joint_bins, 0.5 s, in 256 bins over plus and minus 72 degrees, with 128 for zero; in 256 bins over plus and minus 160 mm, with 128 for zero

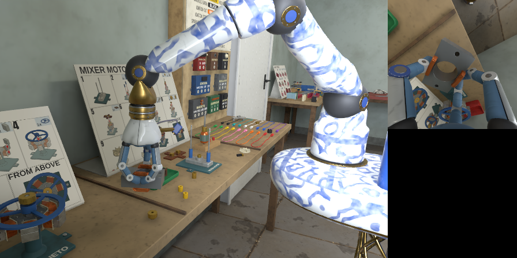R joints -63 48 -30 79 26 58 -90, 457 390 129, 1 1 -100, -47 88 1, 45, tips 0 -49 146, 8 20 139, -7 20 139. Torso joints 554. Base. Camera 44 875 412, 48 -84 -25, -87 -50 3

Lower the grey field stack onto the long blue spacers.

121 104 109 151 125 133 152 54 128 128 128 128 128 128 128 128 128 128 128 128 128
